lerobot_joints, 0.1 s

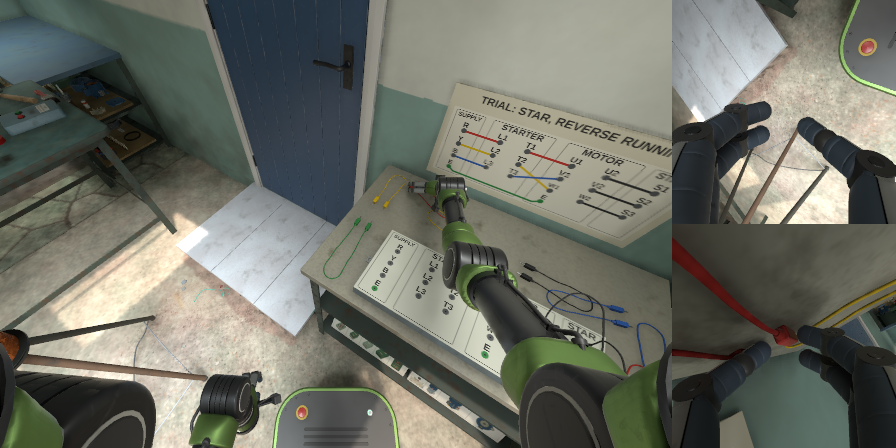R joints 12 45 35 -9 -34 -89, 857 -315 801, 65 45 -61, -29 89 34, 22, tips 0 -20 145, 12 20 147, -12 20 147. L joints -4 -49 129 4 -94 14, 189 219 695, 43 7 -90, -88 -16 -44, 22, tips 0 20 145, 12 -19 146, -12 -19 146. Torso joints 553. Base. Head 0 53. Camera 105 0 1551, 60 0 -80, 0 -100 0
{"right_j1.pos": 12.1, "right_j2.pos": 45.0, "right_j3.pos": 35.3, "right_j4.pos": -8.7, "right_j5.pos": -33.9, "right_j6.pos": -88.8, "right_grip.pos": 18, "right_thumb_x.pos": 0.0, "right_thumb_y.pos": -19.7, "right_thumb_z.pos": 145.0, "right_index_x.pos": 11.5, "right_index_y.pos": 19.7, "right_index_z.pos": 146.6, "right_middle_x.pos": -11.5, "right_middle_y.pos": 19.8, "right_middle_z.pos": 146.7, "left_j1.pos": -4.4, "left_j2.pos": -48.8, "left_j3.pos": 129.5, "left_j4.pos": 3.9, "left_j5.pos": -94.0, "left_j6.pos": 14.3, "left_grip.pos": 18, "left_thumb_x.pos": 0.0, "left_thumb_y.pos": 20.2, "left_thumb_z.pos": 145.3, "left_index_x.pos": 11.5, "left_index_y.pos": -19.0, "left_index_z.pos": 146.4, "left_middle_x.pos": -11.5, "left_middle_y.pos": -19.3, "left_middle_z.pos": 146.4, "t1.pos": 553.0, "forward.pos": 0.0, "left.pos": 0.0, "turn_left.pos": 0.0, "pan.pos": 0.0, "tilt.pos": 52.7}

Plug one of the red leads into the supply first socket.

{"right_j1.pos": 12.0, "right_j2.pos": 45.5, "right_j3.pos": 33.9, "right_j4.pos": -8.8, "right_j5.pos": -33.4, "right_j6.pos": -88.6, "right_grip.pos": 11, "right_thumb_x.pos": 0.0, "right_thumb_y.pos": -15.7, "right_thumb_z.pos": 146.0, "right_index_x.pos": 11.5, "right_index_y.pos": 14.7, "right_index_z.pos": 146.6, "right_middle_x.pos": -11.5, "right_middle_y.pos": 14.8, "right_middle_z.pos": 146.7, "left_j1.pos": -4.4, "left_j2.pos": -48.7, "left_j3.pos": 129.5, "left_j4.pos": 3.9, "left_j5.pos": -94.1, "left_j6.pos": 14.3, "left_grip.pos": 18, "left_thumb_x.pos": 0.0, "left_thumb_y.pos": 19.6, "left_thumb_z.pos": 145.3, "left_index_x.pos": 11.5, "left_index_y.pos": -19.5, "left_index_z.pos": 146.6, "left_middle_x.pos": -11.5, "left_middle_y.pos": -19.1, "left_middle_z.pos": 146.3, "t1.pos": 552.7, "forward.pos": 0.1, "left.pos": 0.0, "turn_left.pos": 0.0, "pan.pos": 0.0, "tilt.pos": 52.7}
